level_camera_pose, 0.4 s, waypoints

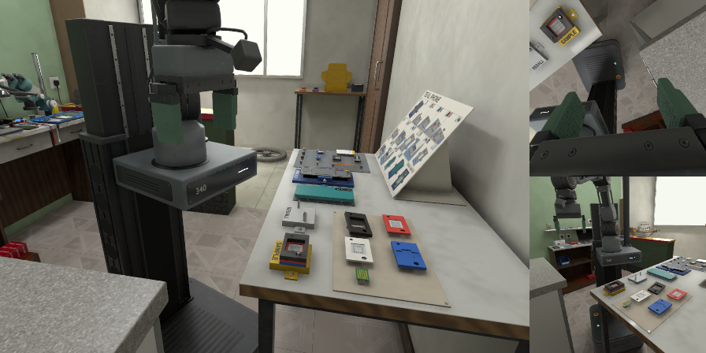R -90 97 436, 0 100 0, -56 0 -83, 94. Base. Camera 386, 0 37 93, 100 -1 0
R478524359500600500444500417094 B500500500

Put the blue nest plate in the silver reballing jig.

R514535368500600500417500444062
